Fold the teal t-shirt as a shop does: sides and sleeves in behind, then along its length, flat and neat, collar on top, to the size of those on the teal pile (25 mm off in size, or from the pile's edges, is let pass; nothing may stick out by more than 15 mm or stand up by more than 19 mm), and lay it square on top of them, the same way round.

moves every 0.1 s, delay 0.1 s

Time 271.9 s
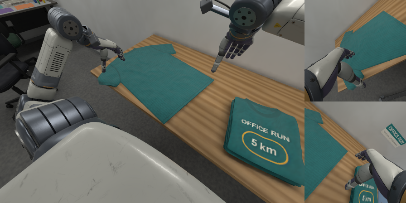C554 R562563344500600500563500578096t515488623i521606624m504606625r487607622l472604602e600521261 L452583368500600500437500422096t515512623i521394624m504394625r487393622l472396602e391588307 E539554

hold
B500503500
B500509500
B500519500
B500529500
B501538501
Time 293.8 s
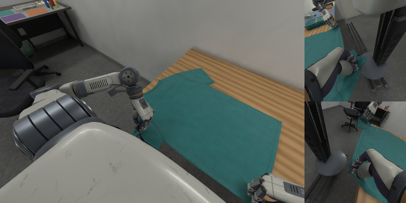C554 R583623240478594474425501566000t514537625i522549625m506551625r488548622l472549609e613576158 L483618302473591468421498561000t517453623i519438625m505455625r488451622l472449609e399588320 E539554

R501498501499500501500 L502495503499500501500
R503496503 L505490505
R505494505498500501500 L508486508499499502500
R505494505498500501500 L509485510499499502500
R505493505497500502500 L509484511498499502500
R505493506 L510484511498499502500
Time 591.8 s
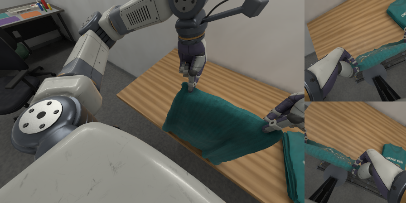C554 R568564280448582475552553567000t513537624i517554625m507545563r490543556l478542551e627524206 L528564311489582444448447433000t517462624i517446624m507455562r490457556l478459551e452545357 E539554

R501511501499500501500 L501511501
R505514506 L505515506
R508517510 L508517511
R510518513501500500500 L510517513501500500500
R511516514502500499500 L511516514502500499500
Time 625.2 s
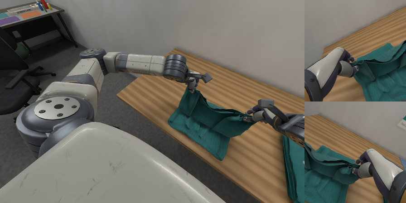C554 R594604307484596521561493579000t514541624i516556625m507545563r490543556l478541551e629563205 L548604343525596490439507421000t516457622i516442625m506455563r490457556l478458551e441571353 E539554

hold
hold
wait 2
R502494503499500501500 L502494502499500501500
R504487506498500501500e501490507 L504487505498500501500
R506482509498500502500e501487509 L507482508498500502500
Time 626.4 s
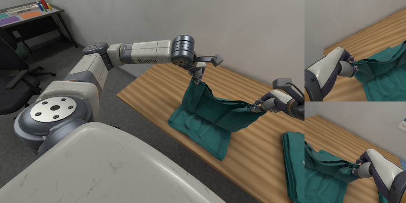C554 R599593313480596517561499579000t514541624i516556625m507545563r490543556l478541551e630557210 L553594349521597485439501421000t516457622i516442625m506455563r490457556l478458551e447566355 E539554

R515496519 L515495519
R517499521 L516499522
R519501524 L518501524
R520501525e497498517 L520501526e517498501
R519503525e497498518 L520503525e517497501
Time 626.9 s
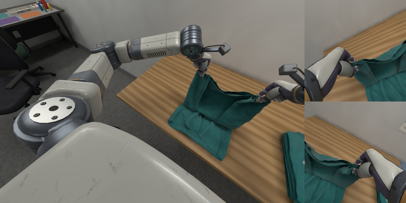C554 R607593324479597516561501579000t514541624i516556625m507545563r490543556l478541551e629556218 L561593360520597484439500421000t516457622i516442625m506455563r490457556l478458551e454565355 E539554

R519505524 L519505524
R518511523t503519493i504480492 L517511522
R517516522501501499500t502517494i503482493 L517516522501500499500
R517523521 L516523521502500499500
R516526520502500498500t503521491i504478490 L516526521
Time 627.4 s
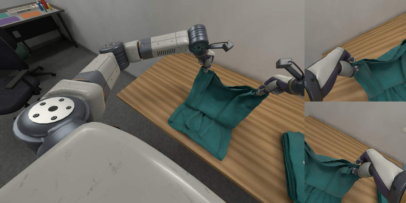C554 R616599336480597516562500579000t514541624i516556626m507545563r490543556l478541551e626559226 L570599372521597485438501421000t516457622i516442625m506455563r490457556l478458551e462567355 E539554

R515528520t503517493i504481492 L516528520502500499500
R515527519502500499500t503521491i504477490 L515527520
R515526519502500499500t501519492i500479491e493509515 L514526519502500498500
R515525518t502522490i497478489 L514525519
R514525518502500498500t504519493i501480491m500500499 L513526517
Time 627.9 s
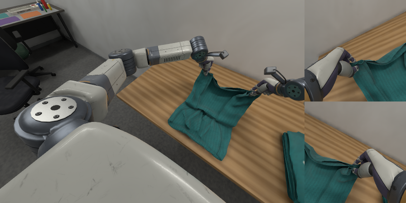C554 R624612346481597518561497579000t511542623i516555626m507545563r490543556l478541551e623564234 L578612382523597487438504421000t516457622i516442625m506455563r490457556l478458551e469573353 E539554

R513526517t506517493i504481492 L513526516501499499500
R513525516i503482492 L513525516502499499500e516506495
R512525515501501499500i502481492 L512525516
R511524514 L511524515501500499500
R510523514502500499500 L510524513501500499500
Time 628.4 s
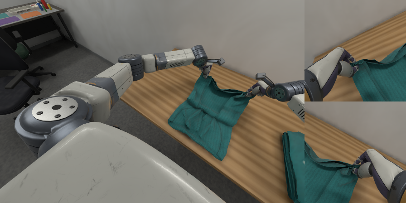C554 R630625354483596520561494579000t513541624i519555626m507545562r490543556l478541551e617570242 L584625390524596488439506421000t516457622i516442625m506455563r490457556l478458551e478576350 E539554

R510523513 L510523512
R509522512501500499500 L509522511501500499500
R509522510 L508521511501500499500
R507520509501501499500 L507520510
R507518508 L507518509501500499500
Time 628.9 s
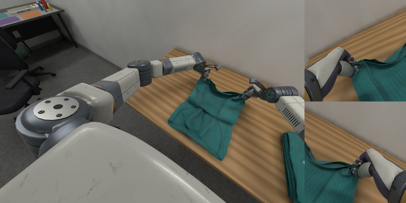C554 R635636359484596522561493579000t513541624i519555626m507545562r490543556l478541551e610576250 L588636395525596489439507421000t516457622i516442625m506455563r490457556l478458551e487580345 E539554

R506517508 L506517507
R505516507 L505515506
R504513506t504517494i500482492 L505513506
R503508504501500499500t503509496i499489495m500499503r500499502l500499501 L503509505501500500500t502481490i505526487m500500502r500501502l501501501
R503503503t503494500i498503499m500499506r500499504l501498505 L502503503t500502499i501506497m500501504r500501503l501501503
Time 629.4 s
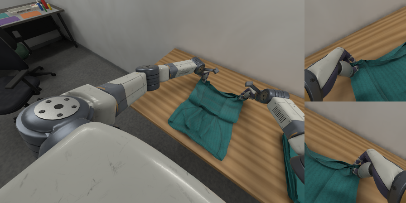C554 R637642362484596522561492579000t511541624i516555626m507545562r490543556l478541551e604578256 L591643398526596490439508422000t516457622i516442625m506455563r490457556l478458551e494581342 E539554

Rt504484501i499513500m500498507r500496507l501497506 L501500501501500499500t499517502i499491500m500501509r500502508l501502504
R501500501t504483501i499515500m499499509r500498507l501499507 L502499501501499499500t499520503i499488501m500501506r500502507l501502507
R501500502501500499500r500499505 L501500502t499519502i499487501
R501500502t500495500r500501503 L502500502501500500500t500507501i500494501m500500502r500501503
R502500502501500499500t500499500i500501500r500500502l500500501 L501500502501500499500t500501500i500499500m500500502l500500501
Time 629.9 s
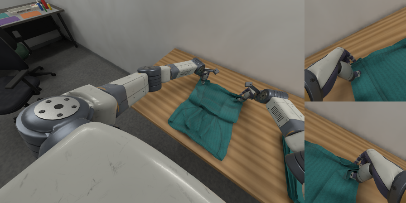C554 R638643363486596524561490578018t515524624i515570625m506543574r490540565l479539559e602579258 L592643399526596492439510421020t515478624i515430625m507457571r490460565l479461559e496581341 E539554

R502499502502500499500 L502499502502500499500t500498500m500500502r500500501
R501498503502500498500 L501499502502500498500m500500502
R501499502502500498500 L502498502502500498500m500500502
R502499502502500498500 L502499503502500498500
R502499502502500499500 L502499503502500499500
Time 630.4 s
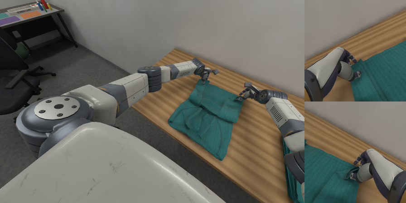C554 R639642365488596527561486578018t515524624i516570625m506543574r490540566l479539559e602579258 L593642401529596495439514422018t515476624i515430626m507457574r490460566l479461559e496582340 E539554

hold
hold
hold
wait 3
R499500502502500499500t500503500i500498500 L501496499502503502500
R498500505503500497500t501513497i501488497m500500498r500500498l500500498 L501493498505507505500
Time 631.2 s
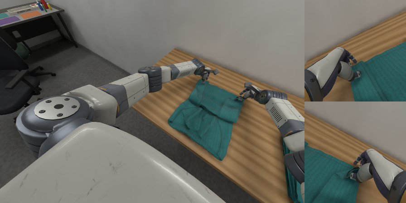C554 R639642365489595528561484578017t515524624i516570625m506543574r490540566l479539559e601579258 L593642401529596496438515423018t515476624i515430626m507457574r490460566l479461559e496582340 E539554

R497500506504500497500t500505499i500496499m501500500r500500499l501500500 L502490498506509507500
R497499506504500497500t501514496i501487496m500500498r500500498l500500498 L502491498506509508500
R497500506504500497500t499497501i499503501m500500501r500500501l500500501 L502492497506509508500
R497500506504500496500t500504500i500496500m500500499r500500499l500500499 L502494496506509507500
R496500506504500496500t499495503i499504503m500500502r500500502l500500501e499500501 L502495496507510505500
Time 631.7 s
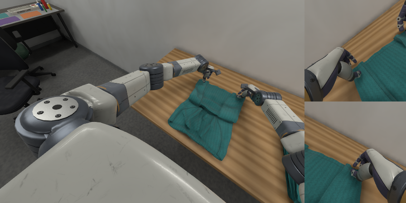C554 R638642369494594535560475576004t515533623i516562624m506543573r490540565l478539559e601580258 L593638400516599503425514435018t515476624i515430626m507457574r490460566l479461559e498578341 E539554

R496500506505500496500t500496501i500502501r500500501e499500500 L501497496508511504500
R496501506505500497500t501509498i501492498m500501500r500501500l501500500 L501498497509512504500
R495501506505500497500t500499500i499500500m500501501r500500501l501500501 L501500496510512504500
R496501506504500497500i499501501 L501500496510512503500
R496501506504500496500t499496501m500500501r500500501l500500501 L501500496509512503500
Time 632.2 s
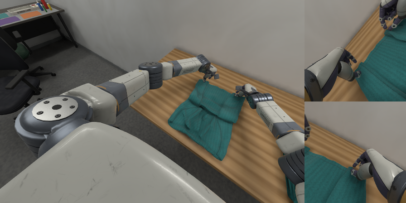C554 R636642372500591542558466574003t515534624i516561625m506544574r490540566l479539560e599582258 L594637399511598516413518454018t515476624i515430626m507457574r490460566l479461559e496578342 E539554

R496501506504500497500t500503499i500498499m500500499r500500499l500500499 L501500496509513503500
R495501505503500498500t500499501i500499500m500499500r500500499l500501500 L501500496510513504500
R495501505502500499500t500499501l500501500 L501500496510513504500e496497504
R495502505502500498500l500500501 L501500496509512503500
R496501506502500498500i500501500 L501499497509512503500
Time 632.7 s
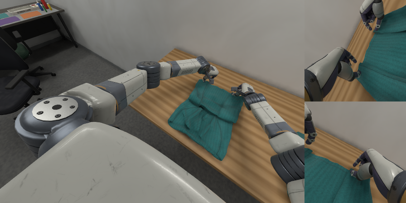C554 R633642375503589546556460572005t515532625i515561625m506543574r490540566l479540560e597585259 L595637397511595530404518477018t515476624i515430626m507457574r490460566l479461559e494578343 E539554

R496500506502500499500m500501500 L500500496509512503500
R495498505 L501500496510512504500
R496498503 L501501496510512504500
R496497502500500499500 L501500496510513503500
R496497501 L501500496509513503500
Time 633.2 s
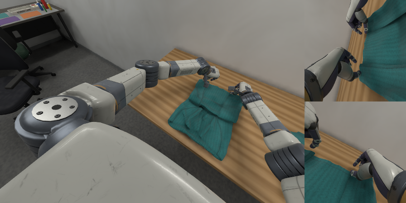C554 R631642377504588548556458572006t515532625i516562625m507544574r490540566l479539560e594586261 L595636396513589543401514501018t515476624i515430626m507457574r490460566l479461559e492578344 E539554

R498496498499500500500 L500502496509512504500
R500494496499500501500 L500503496509512503500
R501493494499500501500 L500504497508510502500
R500493493499500501500 L501505498506508500500
R500493493498500502500 L501506498505506500500
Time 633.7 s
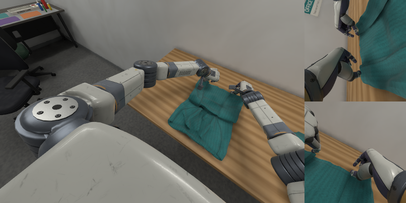C554 R631639375504588547556460572006t515532625i516562625m507544574r490540566l479539560e599586257 L595638395518583553402508521018t515476624i515430626m507457574r490460566l479461559e491579344 E539554

R501492493 L500508498505506500500
R501492493498500501500 L500508498505506500500
R501494493 L500508499505506499500
R500496496499500501500 L500505499
hold
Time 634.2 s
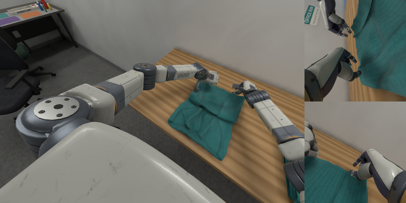C554 R631636372502590544557463573006t515532625i516562625m507544574r490540566l479539560e603585252 L596641394524579557405507530018t515476624i515430626m507457574r490460566l479461559e490582344 E539554

L500500500
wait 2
R501503497 L501503500500500501500
R502507494 L501506500
R503510492 L501509500
R503511492 L500509501500500501500
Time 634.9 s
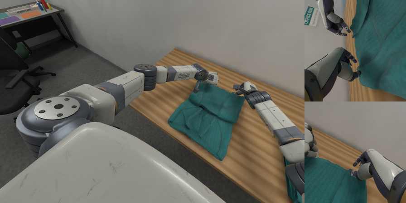C554 R632637370502590544557463573006t515532625i516562625m507544574r490540566l479539560e604586251 L596643394523579557405506530018t515476624i515430626m507457574r490460566l479461559e491583342 E539554

R503510492 L500507501
R503510493e502502495 L500505500
R502508496 L500503499
R501507498 L500503500
R500505500
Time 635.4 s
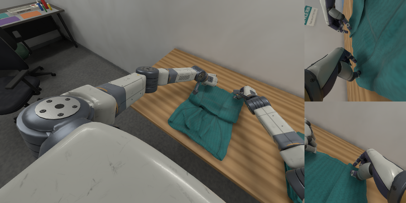C554 R633642367502590544557463573006t515532625i516562625m507544574r490540566l479539560e604588249 L596646394523579557405506530018t515476624i515430626m507457574r490460566l479461559e493584341 E539554

R500505500 Li500501500
R501505500 L499500501t501494499i501507499m500500499r500500499
R500506499 L497500501500500499500t500496500i500505500m499500500r500499500
L496500501t500496500i499504500r500500501
R500501500 L496500501500500498500t500496499i500504499r500500501
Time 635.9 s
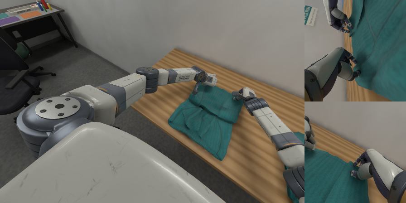C554 R633645367502590544557463573005t515533625i516562625m507544574r490540566l479539560e603589249 L595646394523579557405506530011t515472624i516435625m506457574r490460566l479461559e491584342 E539554

L497500501t501484496i502517495m500500498r500500498l500500498
L497500501499500498500t500497500i500504500m500500501r500500499l500500501
L497500501l500500501
L496501501499500498500t499504503i499497503r500500501
L497501501499500497500t500500501i500502501
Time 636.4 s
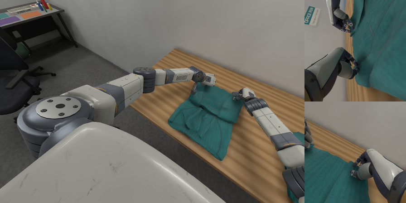C554 R633645367502590544557463573005t515533625i516562625m507544574r490540566l479539560e603589250 L594646395525579556405509530002t515466623i516441625m506457574r490460565l478461560e489585342 E539554

L497501501499500497500t500497500i500505500
L498500501500501497500t501495500i501506500
L498500501499500497500i501506500
L498500501499500498500t500496500i501506499
Rt500499499 Lt500496500i501507498
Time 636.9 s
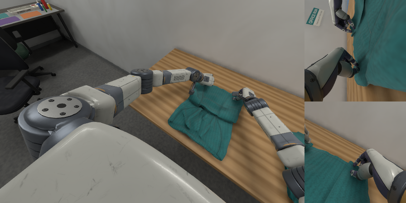C554 R633645367502590544557463573005t515533625i516562625m507544574r490540566l479539560e603589250 L593646395530578555406515530000t515462624i517447626m506457575r490460566l478461560e486587342 E539554

Lt500495500
Lt500494500
Rt499499500 Lt500492499
hold
Rt499499501 L500498499t502485494i502513495m500500499r500500499l501500499
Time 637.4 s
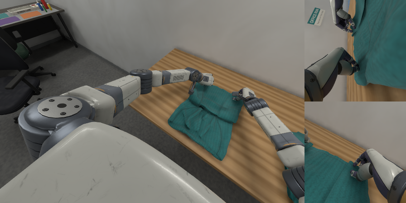C554 R633645367502590544557463573006t515532624i516562625m507544574r490540566l479539560e603589250 L592646395530578555406515530000t514460626i517449625m506457575r490460566l478461560e486587342 E539554

L501495499t504472487i506527487m500500497r500500497l501500497
L501493499t506460477i509538475
L502493498t507459477i509538475m501500497r500500497l501500497
L501493498t508459477m501500497r500500497l501500497
L501493498t511464480i507531478m500500497e497493504
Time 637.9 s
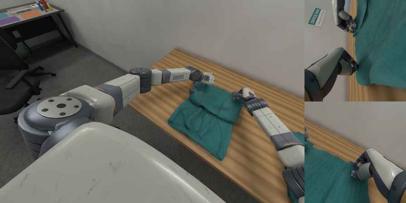C554 R633645367502590544557463573006t515532624i516562625m507544574r490540566l479539560e603589250 L593644395530578555406515530000t508454623i518457623m506457571r490460563l479461557e486586343 E539554

L501493499t507510505i497483507m500500497r500500497l500500498e498493504
L501493499t507511505m500501498r500499500l500499500e498495503
Lm500501500r500499502l500500502e499497502
Lt511472484i505522485m500501497r500498499l500499499
Lt509479490i504515492m500500497r500500497
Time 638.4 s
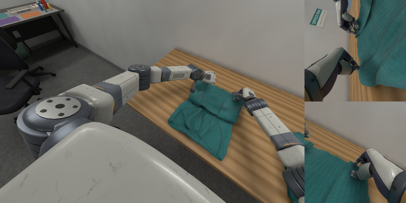C554 R633645367502590544557463573006t515532624i516562625m507544574r490540566l479539560e603589250 L593641394530578555406515530000t508450621i519460621m506456569r490459561l479460556e485583345 E539554

Lt508489496i502506497r500500497
Lt505511505i498484507m500500497r499499497l500499498
Lt505511504i499485506r499499499
Rt500500501 Lm500501501r500500503l500500502
Li500490503m500502505r500501506l501501504
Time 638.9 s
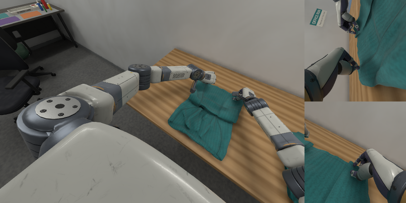C554 R633645367502590544557463573006t515532624i516562625m507544574r490540566l479539560e603589250 L593641394530578555406515530000t507452622i519457623m506455566r490458557l478459552e485583345 E539554

Lm500501506r500501506l501502505
Lt505501501i501496501
Lt505502501i502495502m500500501r500500501l500500501
Rt500499499 L501500500t504509502i501489504m500500501
L502500500501500501500t503521503i500478505m500500502r500500501l500500501
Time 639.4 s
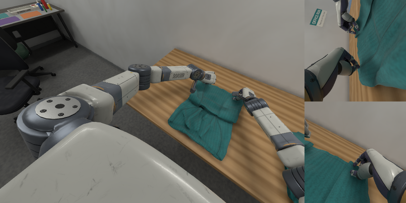C554 R633645367502590544557463573005t515533625i516562625m507544574r490540566l479539560e603589250 L593641394530578555406515530000t509453622i520455623m506456572r490459564l479460557e485583345 E539554

L502500500501500502500t502527502i499472503r500500502l500500502
L502500501501500503500t502521501i498479500m500500502
Lt502511500i498489499
L501500501501500502500
L501501500501500503500t502500500i498500500
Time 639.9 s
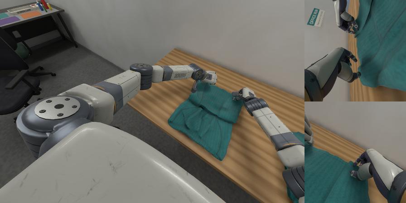C554 R633645367502590544557463573005t515532624i516562625m507544574r490540566l479539560e603589250 L594641394527578556405511531024t513480624i518426626m506456574r490459566l478461559e487582345 E539554

L501500500501500503500
L501500500i498501500
L502500500500500502500
L502500500501500503500
Rt500499501 L502500500501500503500t501499500
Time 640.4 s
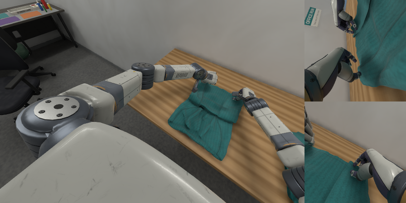C554 R633645367502590544557463573005t515532624i516562625m507544574r490540566l479539560e603589249 L595641394524579557405506531023t514479624i516427626m506456574r490459566l478460559e489581344 E539554

L501500501501500502500
L501501501500500502500
L501500501501500502500
L502500500501500503500
hold
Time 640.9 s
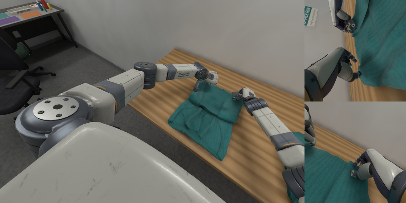C554 R633645367502590544557463573006t515532625i516562625m507544574r490540566l479539560e603589250 L595641395520579558405502531022t515479624i516427626m506456574r490459566l478460559e491580344 E539554

L502501500500500502500
Rt500499500 L500504501501500502500
L501506500
L500508500
L500508500500500501500
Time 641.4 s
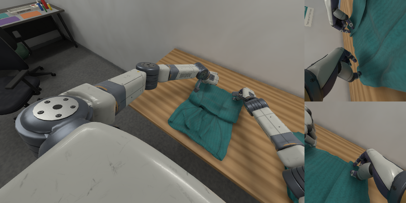C554 R633645367502590544557463573006t515532625i516562625m507544574r490540566l479539560e603589250 L595642395519579559405499531022t515478624i516427626m506456574r490459566l478460559e493580343 E539554

L500509500
L501508500
L500507500
L500504500
Rt499499499 L500503500
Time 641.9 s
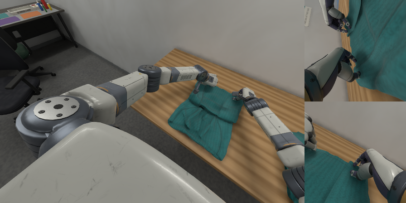C554 R633645367502590544557463573006t515532625i516562625m507544574r490540566l479539560e603589250 L595646395518579559405498531022t515478624i516427626m506456574r490459566l478460559e495582341 E539554

L500502500
L500502500
Li499502499
L499501500t501491499i500510498m500500498r500500499l501500499
Rt500500501 L498501501t502481496i502520495m500500497r500500497l501500497
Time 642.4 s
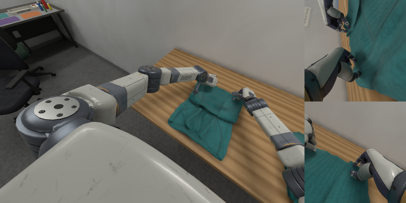C554 R633645367502590544557463573006t515532624i516562625m507544574r490540566l479539560e603589250 L595647395518579559405498531019t515477624i515430625m506456574r490459565l479461559e495582341 E539554

L497501501t503470490i504529489m500500497
L497500501t504467486i505530486m500500497r500500497
L497500501t503477490i504520491m500500497r500500497l500500498
L496500502t503477490i504521490m500500497l500500498
L496501502t504476489i505523489m500500497r500500497l501499498
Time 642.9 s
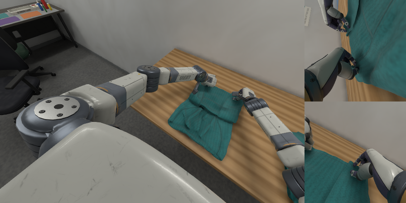C554 R633645367502590544557463573005t515532624i516562625m507544574r490540566l479539560e603589250 L594647395518579559405499531000t515462621i517445622m506456569r490459561l479460555e493582342 E539554

L496501502t504474488i505525488m500500497l501499498
L497501501500500499500t504472486i505527486m500500497r500499497l500499498
L496500501t504470485i506528484m500500497l500500498
L496501501499500498500t505469485i506529484m500500497r500499498l500500498
L497501502499500497500m500499498l500499498
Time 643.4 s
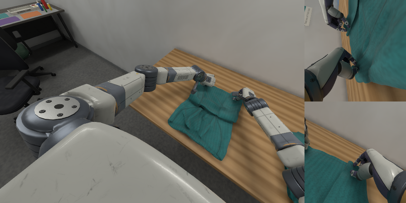C554 R633645367502590544557463573005t515532624i516562625m507544574r490540566l479539560e603589250 L592647396519579559405500531000t515461622i517445623m506456564r490459557l479459552e491583343 E539554

L497501502499500497500t504469484i506530483m500499498r499499499
L497501501499500498500t505468483i507531482
L498501501499500498500r500499499
Lt505467483r500499499
Li507531482
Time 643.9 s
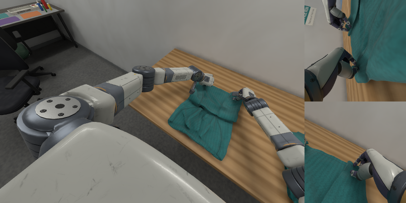C554 R633645367502590544557463573005t515532624i516562625m507544574r490540566l479539560e603589250 L591647396522579558405504531000t515461623i516446624m507455563r490457556l478458551e489584343 E539554

hold
Li507532481
Lt505466482
L500498500
L500495499i507533481
L501493499
Rt499499500 L501492499
